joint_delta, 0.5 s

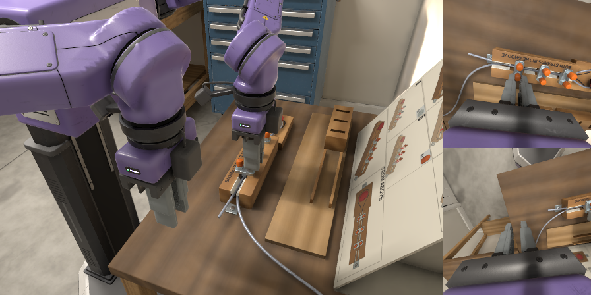R joints 145 65 44 121 -38 -102 78, 421 -279 143, 0 0 -100, 0 100 0, 18. L joints 108 6 72 87 -44 -90 105, 456 -61 72, 0 0 -100, -4 100 0, 12. Torso joints 707. Base. Camera 623 -520 472, -36 71 -60, 91 42 -5

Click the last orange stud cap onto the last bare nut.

R497497501495500501497500 L489495492494488513494488 B500500500
